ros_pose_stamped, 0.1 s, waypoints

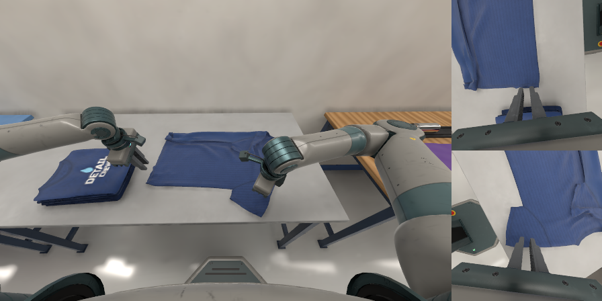R 404 -130 918, 21 -1 -98, 84 -51 19, 16. L 503 344 927, 19 0 -98, -98 0 -19, 16. Base. Head 0 48. Camera 124 1 1435, 67 0 -74, 0 -100 0
right_pose: {position: {x: 0.4039, y: -0.1297, z: 0.9180}, orientation: {x: 0.865, y: 0.490, z: 0.090, w: 0.056}}
right_gripper: {position: 0.0157}
left_pose: {position: {x: 0.5034, y: 0.3437, z: 0.9267}, orientation: {x: -0.703, y: 0.704, z: -0.069, w: 0.067}}
left_gripper: {position: 0.0164}
base: {forward: 0.0000, left: 0.0000, turn_left: 0.000}
head: {pan: -0.001, tilt: 0.838}

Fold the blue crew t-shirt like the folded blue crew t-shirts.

right_pose: {position: {x: 0.4119, y: -0.1300, z: 0.9143}, orientation: {x: 0.866, y: 0.489, z: 0.087, w: 0.055}}
left_pose: {position: {x: 0.5115, y: 0.3433, z: 0.9221}, orientation: {x: -0.704, y: 0.704, z: -0.069, w: 0.067}}
base: {forward: -0.0011, left: 0.0000, turn_left: 0.000}
head: {pan: -0.001, tilt: 0.835}
